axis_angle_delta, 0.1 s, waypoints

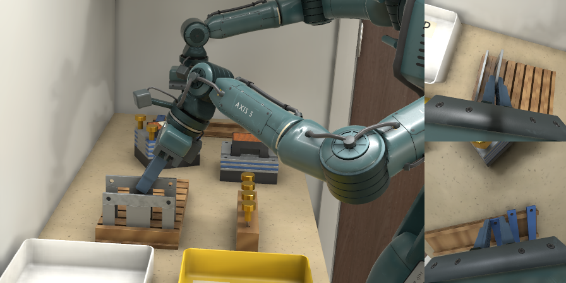R 443 -532 53, -1 -3 -100, 98 -18 0, 19. L 584 3 96, 49 -9 -87, -17 -99 0, 5. Base. Camera 646 1118 553, -15 -94 -32, -99 14 5

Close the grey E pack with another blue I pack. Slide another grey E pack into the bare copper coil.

right position: -0.2 1.6 2.9; rotation: 0.00 0.00 -1.00 4.5; gripper: 1.0
left position: -0.5 -0.1 2.7; rotation: -1.00 -0.07 -0.04 0.8; gripper: 0.0
base: 0.0 0.0 0.0
